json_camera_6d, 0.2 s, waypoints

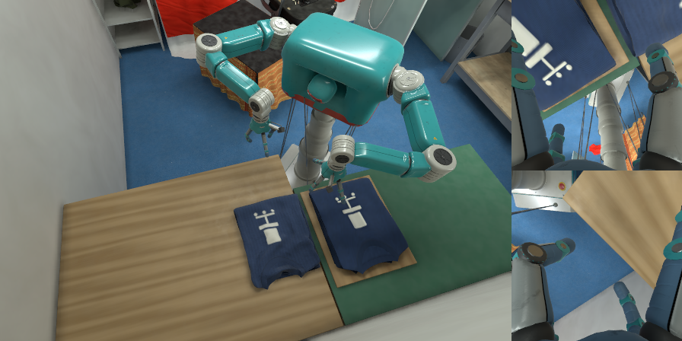R 17 -134 1183, -1 50 87, -96 24 -15, 66, tips 0 -40 123, 96 0 108, 0 40 123, -96 0 108. L 266 41 1062, 1 49 87, -90 39 -21, 126, tips 0 72 124, 95 0 110, 0 -72 124, -95 0 110. Base. Camera 1132, 0 -50 -86
{"right": {"position": [0.017, -0.134, 1.183], "rotation": [0.285, 0.834, -0.474, -0.959, 0.241, -0.152], "gripper": 0.066, "thumb": [0.000, -0.040, 0.123], "index": [0.096, 0.000, 0.108], "middle": [0.000, 0.040, 0.123], "ring": [-0.096, 0.000, 0.108]}, "left": {"position": [0.266, 0.041, 1.062], "rotation": [0.442, 0.781, -0.442, -0.897, 0.389, -0.211], "gripper": 0.126, "thumb": [0.000, 0.072, 0.124], "index": [0.095, 0.000, 0.110], "middle": [0.000, -0.072, 0.124], "ring": [-0.095, 0.000, 0.110]}, "base": [0.000, 0.000, 0.000]}

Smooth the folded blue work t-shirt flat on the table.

{"right": {"position": [0.017, -0.134, 1.183], "rotation": [0.285, 0.833, -0.474, -0.959, 0.241, -0.152], "gripper": 0.066, "thumb": [0.000, -0.040, 0.123], "index": [0.096, 0.000, 0.109], "middle": [0.000, 0.040, 0.123], "ring": [-0.097, 0.000, 0.109]}, "left": {"position": [0.266, 0.041, 1.062], "rotation": [0.442, 0.781, -0.442, -0.897, 0.389, -0.210], "gripper": 0.126, "thumb": [0.000, 0.072, 0.124], "index": [0.097, 0.000, 0.107], "middle": [0.000, -0.072, 0.123], "ring": [-0.097, 0.000, 0.107]}, "base": [0.008, 0.000, 0.001]}
